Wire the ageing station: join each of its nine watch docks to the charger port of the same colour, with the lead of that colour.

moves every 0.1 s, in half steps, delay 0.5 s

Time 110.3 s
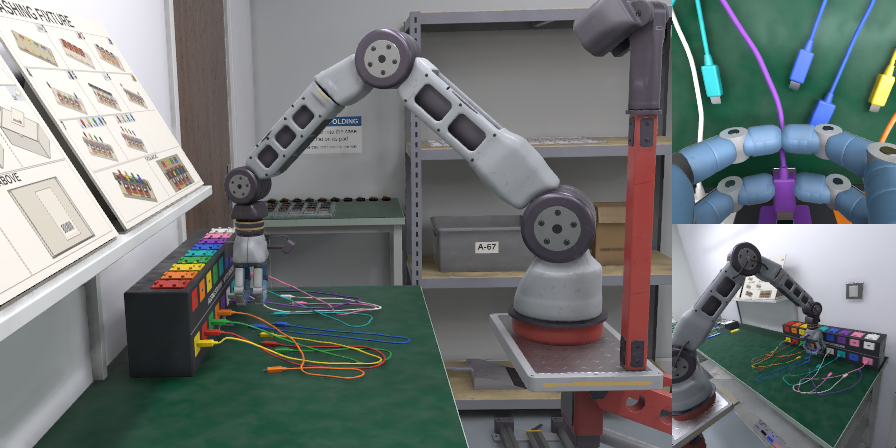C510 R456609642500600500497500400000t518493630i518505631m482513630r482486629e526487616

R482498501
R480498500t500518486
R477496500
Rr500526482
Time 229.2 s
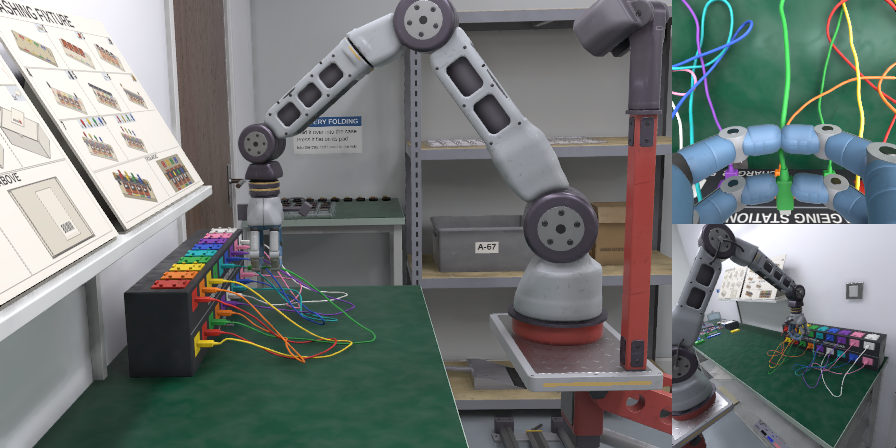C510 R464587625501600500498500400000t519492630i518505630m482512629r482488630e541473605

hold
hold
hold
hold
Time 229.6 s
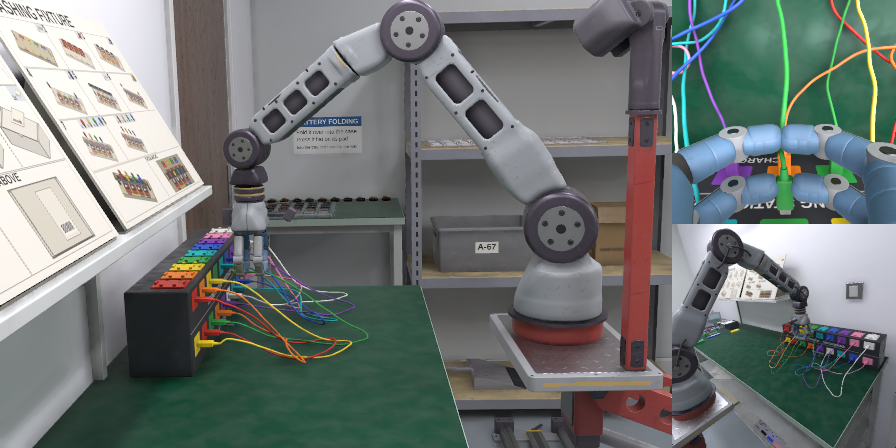C510 R459589625500600501497501400000t519492630i518505630m482512629r482488630e536476605

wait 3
R486498502500502500500
R473496502500504500500
R470500503
R474504501
R480508500
R483508499
R484504501
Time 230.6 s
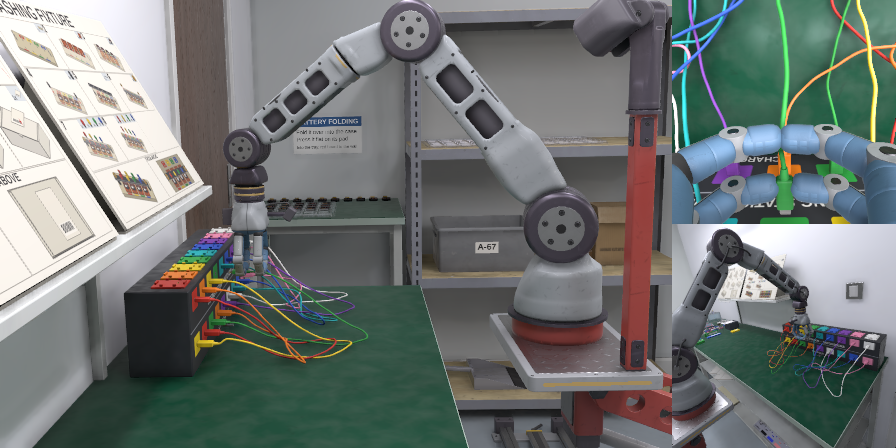C510 R458589625500600501496501400000t519492630i518505630m482512629r482488630e535477605

R483500499
R480496500m500474481
R479496501i500473477
R482496501
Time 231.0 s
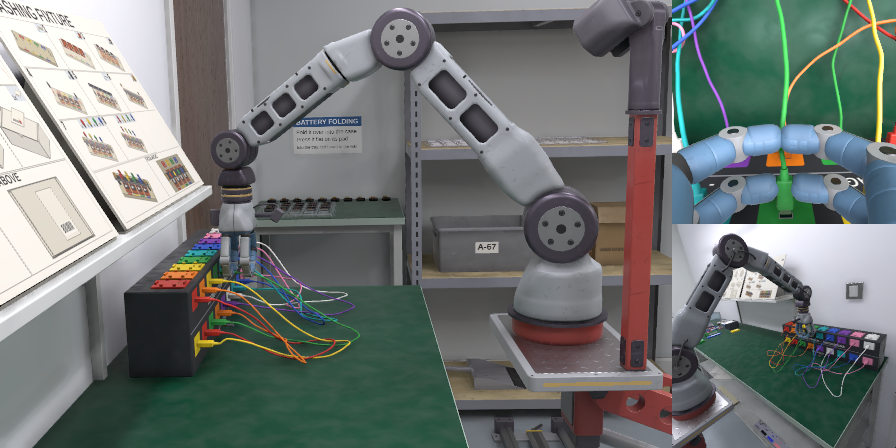C510 R452590626500600501495501400000t519492630i518505630m482512629r482488630e531480606

R486498499
Rm500475482r500525482
hold
Ri500474477r500524483
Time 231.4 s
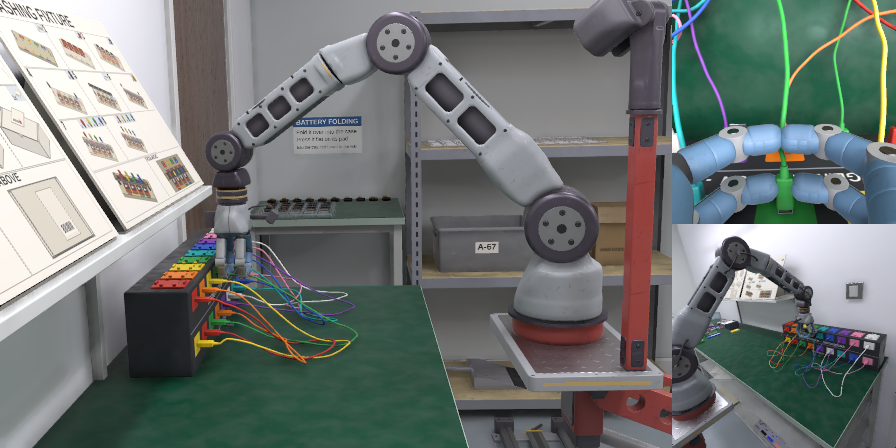C510 R450590626501600500495501400000t519492630i518505630m482512629r482488630e529482606

R493498500t499511491i500483485m500483489r500517489
R498498499t499497498i500502496m500499498r500501498
R500498500t500486500i500517500m500510501r500489502
Rt500484502i500519501m500512502r500488502
Rt500489502m500512502r500488502
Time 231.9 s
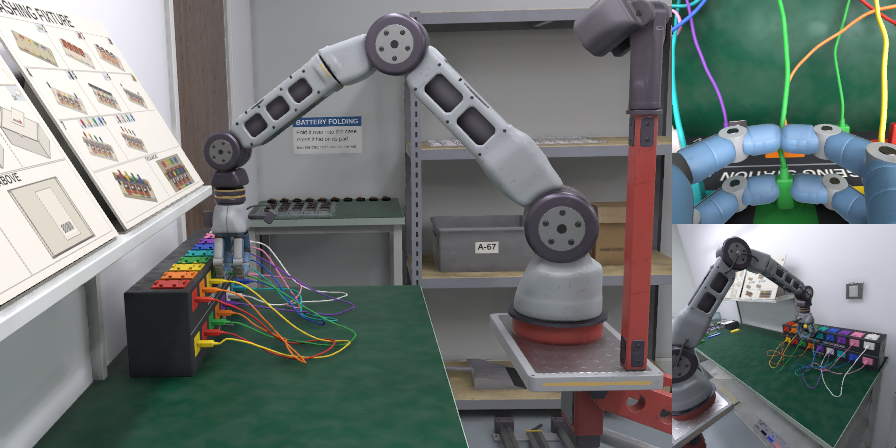C510 R449590626500600501495501400000t519492630i518504630m482511629r482489629e529482606

R501498498t500502500i500501501m500500501r500500501
R506486499t500502499i500499500m500499500r500501500
R512470501t500497500i500503500m500502500r500498500
R518450503t500492500i500508500m500507500r500493500
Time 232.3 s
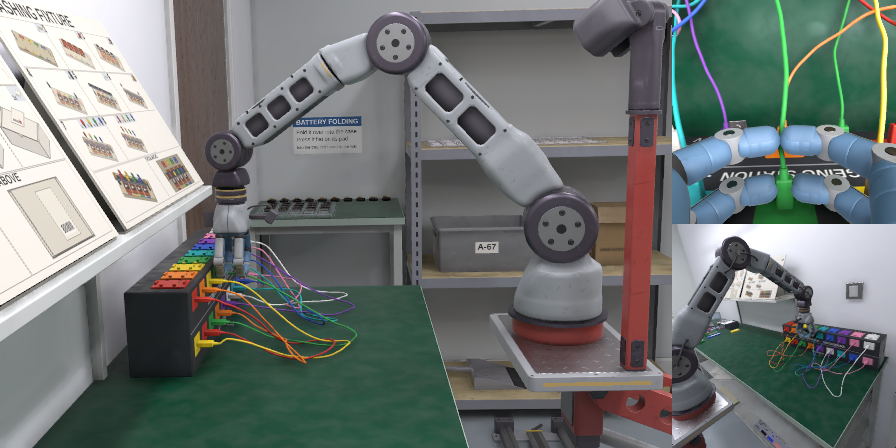C510 R449590626500600501495501400005t518487629i518508628m482514629r482486629e530481606

R525436504t500490501i500511500m500510500r500490500
R527420508t500490504i500511504m500511504r500489504
R527410511498498499500t500489508i500511508m500511508r500489508
R520402513t500490511i500510511m500510511r500490511
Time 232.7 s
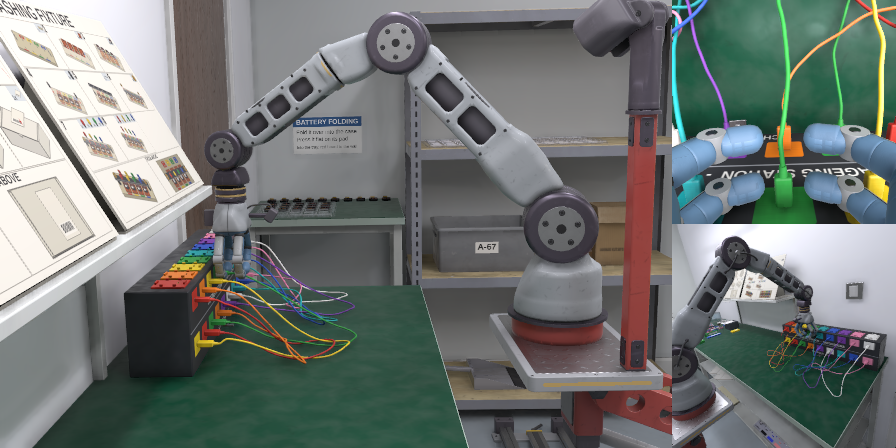C510 R450589626500600501495501400024t519480630i518520631m482521631r482479631e530481606

R511396516t500494507
R499396514t500497504
R492400514t500497502
R482410514t499500500
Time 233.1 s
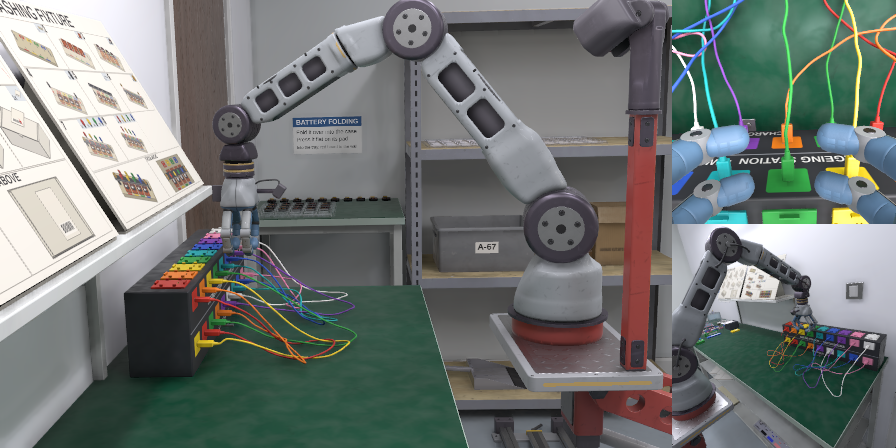C510 R454576627500600501495501400046t519469632i518531632m482531632r482469632e538474605

R475420513500498500500t500501499
R472438511
R474452508
R482474504
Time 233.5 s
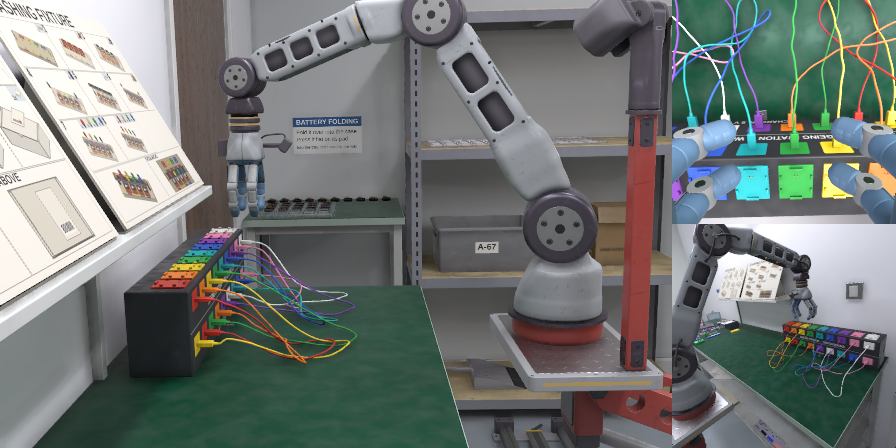C510 R457554630500600500496500400066t519459643i518541643m482541643r482459643e546470605

R494492501
hold
hold
hold
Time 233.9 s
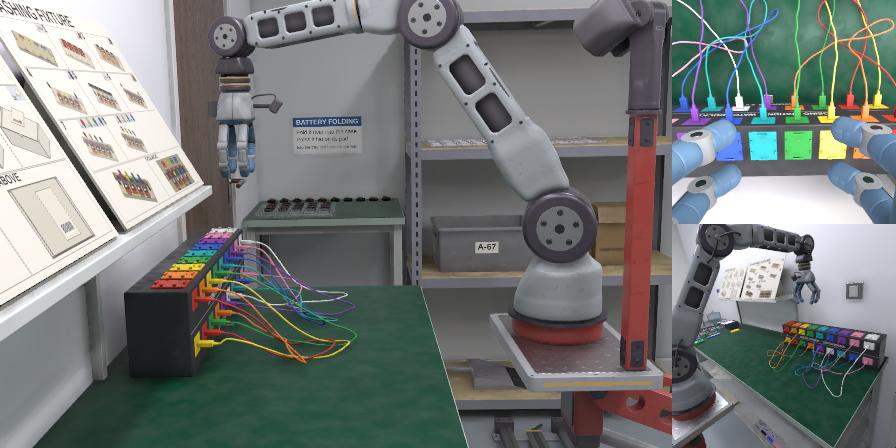C510 R453536633500600500496500400066t518459643i518541643m482541643r482459643e543471606

hold
hold
hold
hold
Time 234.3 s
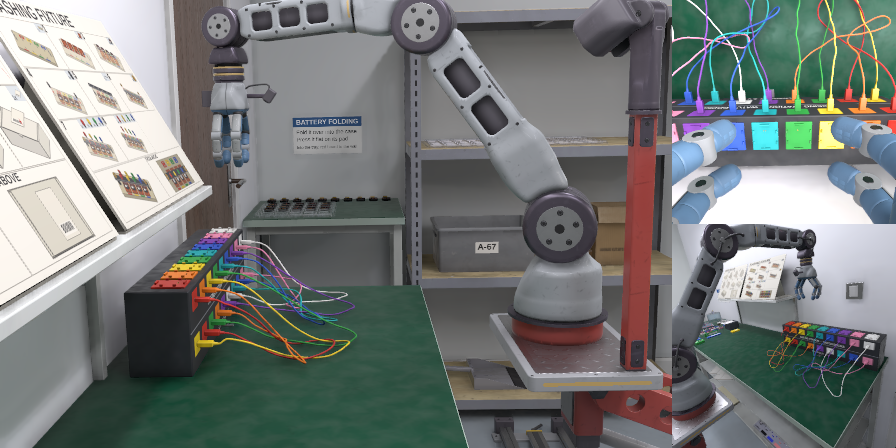C510 R450533633500600500496500400066t519459643i518541643m482541643r482459643e541473606

hold
hold
hold
hold
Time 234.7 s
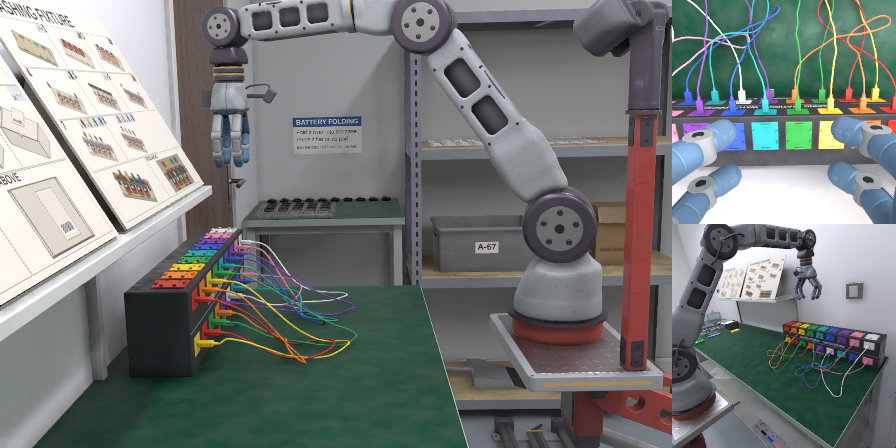C510 R450533633500600500496500400066t519459643i518541643m482541643r482459643e541473606

hold
hold
hold
hold
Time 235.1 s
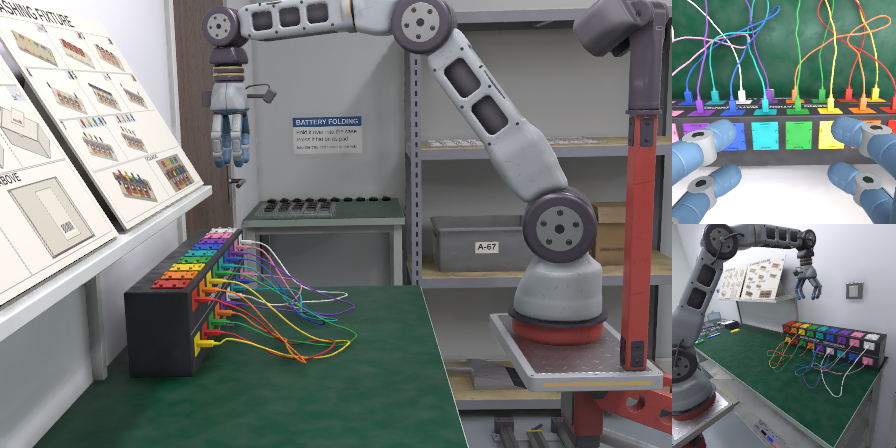C510 R450533633500600500496500400066t519459643i518541643m482541643r482459643e541473606

done
